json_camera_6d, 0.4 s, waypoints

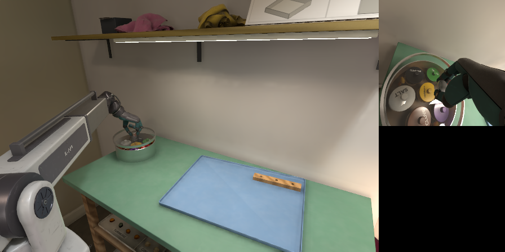R -296 37 1174, 4 93 38, 91 -19 37, 17, tips 15 31 121, 23 63 123, 7 64 122, -7 29 64, -17 31 56. Base. Camera 586, -3 -93 -38
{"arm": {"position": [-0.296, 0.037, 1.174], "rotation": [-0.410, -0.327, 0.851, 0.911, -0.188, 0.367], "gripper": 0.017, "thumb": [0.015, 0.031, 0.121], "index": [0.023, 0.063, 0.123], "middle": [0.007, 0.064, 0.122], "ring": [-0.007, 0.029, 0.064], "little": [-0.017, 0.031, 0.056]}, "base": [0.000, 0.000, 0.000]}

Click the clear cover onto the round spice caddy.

{"arm": {"position": [-0.297, 0.037, 1.175], "rotation": [-0.411, -0.338, 0.847, 0.911, -0.182, 0.370], "gripper": 0.002, "thumb": [0.020, 0.061, 0.107], "index": [0.021, 0.045, 0.118], "middle": [0.006, 0.052, 0.117], "ring": [-0.008, 0.029, 0.063], "little": [-0.017, 0.031, 0.058]}, "base": [0.000, 0.000, 0.000]}
